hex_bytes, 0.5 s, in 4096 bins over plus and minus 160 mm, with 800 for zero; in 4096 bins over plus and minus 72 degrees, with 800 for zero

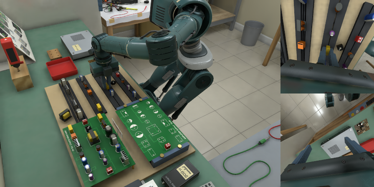R -219 437 1245, 0 100 0, 15 0 -99, 110. L -147 617 764, 0 100 0, 87 0 49, 11. Base. Camera 656, 0 66 75, 100 0 0

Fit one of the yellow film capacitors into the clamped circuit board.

80080080080080080000072783D645800800800FFF800800800
